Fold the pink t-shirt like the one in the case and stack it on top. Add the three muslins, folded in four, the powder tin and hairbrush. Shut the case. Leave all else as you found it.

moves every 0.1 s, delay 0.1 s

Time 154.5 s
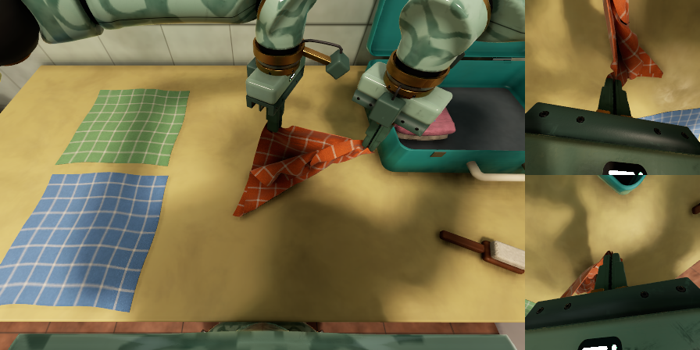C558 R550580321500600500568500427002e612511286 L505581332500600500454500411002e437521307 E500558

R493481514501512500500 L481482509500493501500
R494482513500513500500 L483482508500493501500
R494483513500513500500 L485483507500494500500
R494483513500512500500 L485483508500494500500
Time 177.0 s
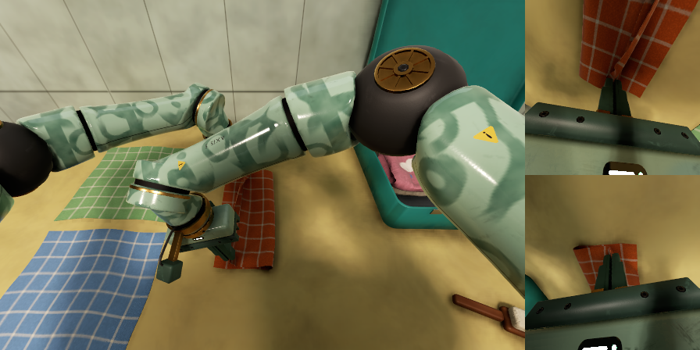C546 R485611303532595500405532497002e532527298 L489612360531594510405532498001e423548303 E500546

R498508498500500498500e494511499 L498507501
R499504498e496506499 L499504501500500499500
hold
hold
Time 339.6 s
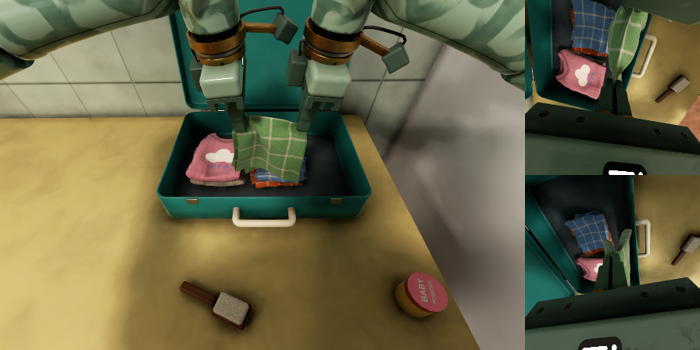C548 R520560335490599514499514401002e589526300 L492562335510598514502514401003e420521301 E500548

B500485500
B500489500
B500494500
hold
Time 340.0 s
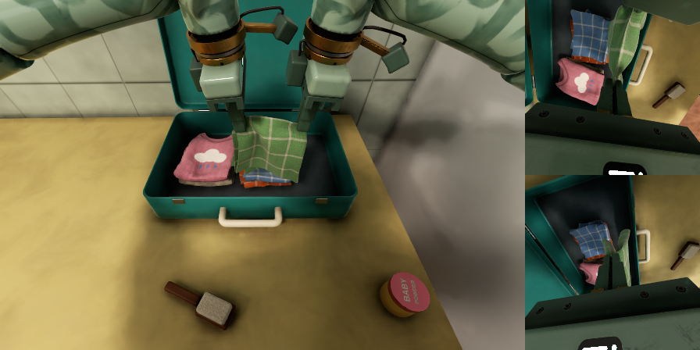C548 R520561335490599514499514401002e589526300 L492562335510598514502514401003e420521301 E500548

hold
hold
hold
hold
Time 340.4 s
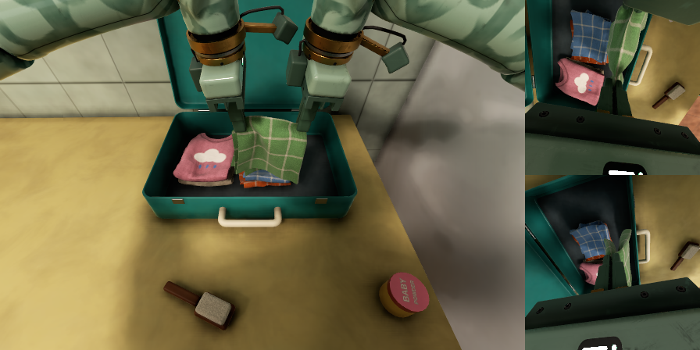C548 R520561335490599514499514401002e589526300 L492562335510598514502514401003e420521301 E500548

hold
hold
hold
hold
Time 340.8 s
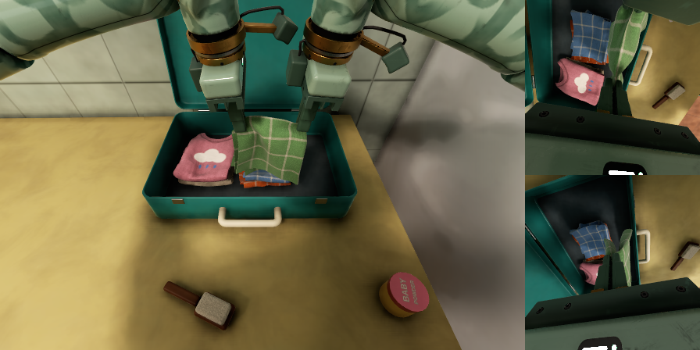C548 R520560335490599514499514401002e589526300 L492562335510598514502514401003e420521301 E500548

hold
hold
hold
hold
hold
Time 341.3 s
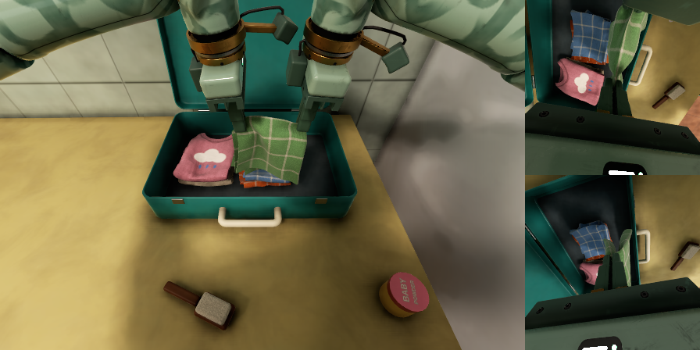C548 R520560335490599514499514401002e589526300 L492562335510598514502514401003e420521301 E500548

hold
R501499512501500500500 L500499512501500500500
R501499524503500500500 L501498524503500500500
R501499528504500500500 L502498527504500500500
R502498527504500500500 L501498526504499500500
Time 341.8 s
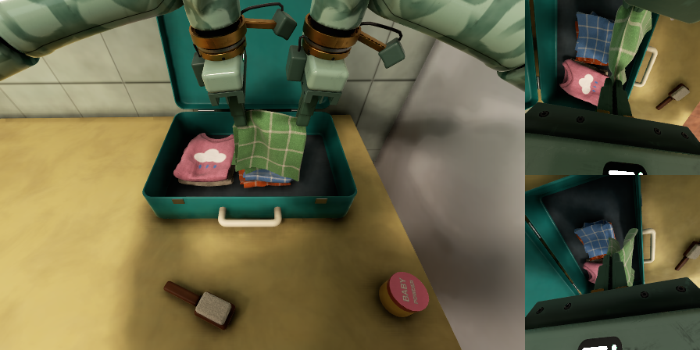C548 R520560342490598516499516401002e586526301 L492561342510598516502516401003e423521302 E500548

R501498525504501500500 L501498525504499500500
R501499525503501500500 L501499524503500500500
R501499524503500500500 L501499523503500500500
R501499523504500500500 L501499523504499500500
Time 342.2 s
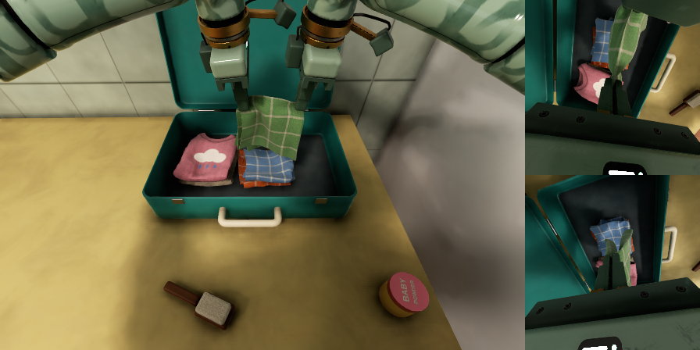C548 R521560353490598520499520402002e583525302 L492561352510598520503520402003e427520303 E500548

R500499521504500500500 L501499522504499500500
R500499521504500500500 L501499521504500499500
R500499520504500501500 L500499520504500499500
R500500519504501501500 L500499519504499500500
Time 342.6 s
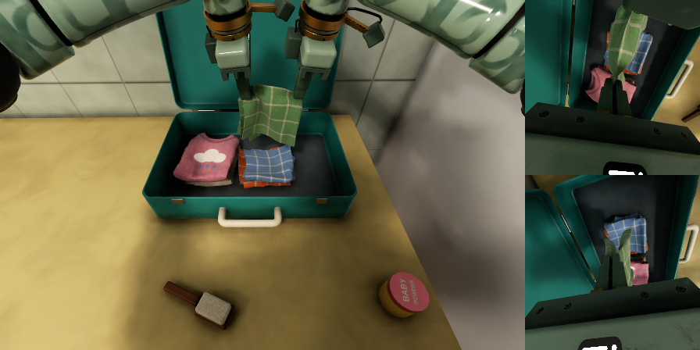C548 R521560364490596525499525403002e578525303 L492561364510596525503525403003e433521304 E500548

R500502520506501500500 L500502519505499500500
R499506520507501500500 L500507520507500500500
R499513520508501500500 L500513521508499500500
R499518519508500500500 L500518519508499500500
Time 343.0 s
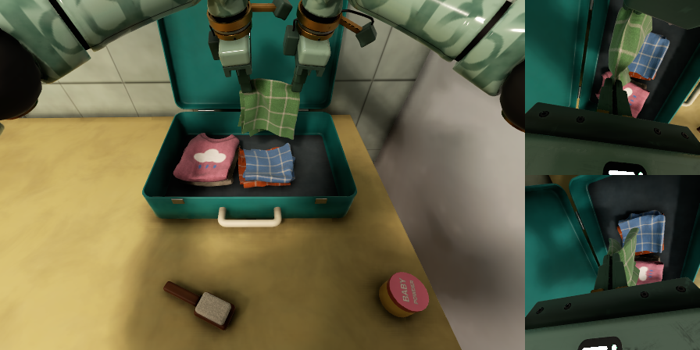C548 R521562373490594533497533406002e575528304 L492563373510594533504533406003e437524305 E500548

R500520516508500500500 L500520515508499500500
R500521511508501500500 L500521511508499500500
R500522505506501501500 L500522505507499500500
R500522500504501501500 L500522501505500500500
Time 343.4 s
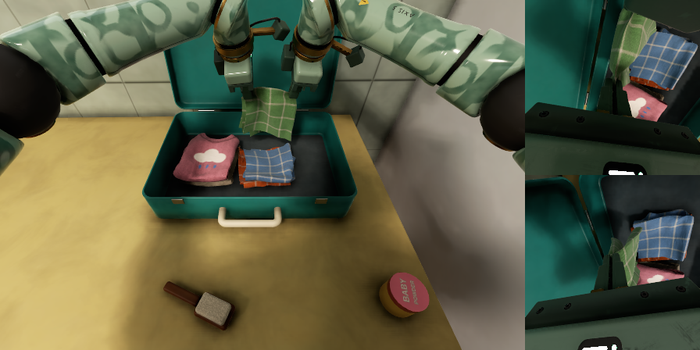C548 R521572379490590543497543410002e576536304 L492573379509590543505543410003e435531306 E500548

R500520496503500500500 L500519497
R500517492501500500500 L500517492
R500515484499500500500 L500514484499500500500
R501512478498500500500 L500512478498500500500
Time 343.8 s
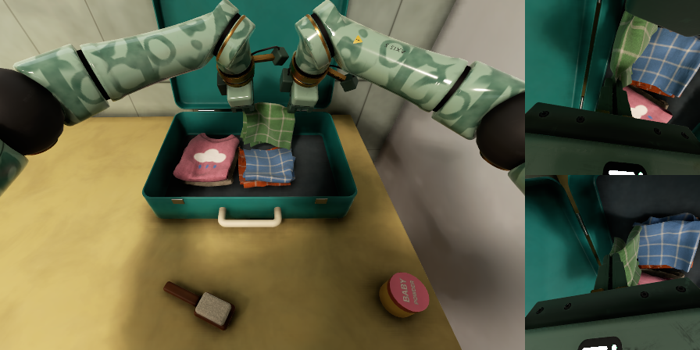C548 R521581377490588546496546411002e580541303 L492582377509588546505545411003e431536305 E500548

R500512476496499500500 L500512477496500500500
R500513478495499500500 L500513478495500500500
R500514480494500500500 L500514479495501500500
R501515480494500500500 L500515480494501500500
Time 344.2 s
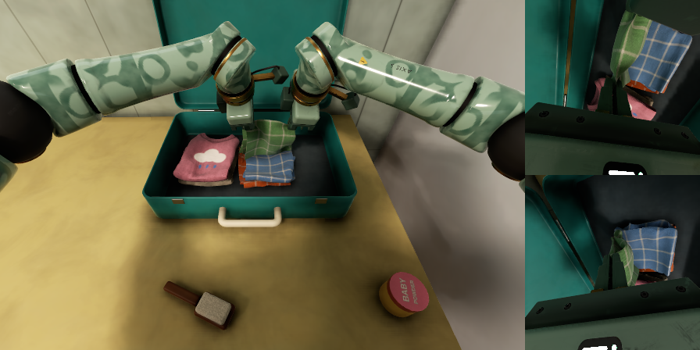C548 R521587368490591541497541409002e584544302 L492588367509591541505541409003e427538305 E500548

R501516480494499500500 L500515481494500500500
R501516481494499500500 L500516481494500500500
R500516482494499500500 L500517482494501500500
R500518482493499499500 L500517483493501500500
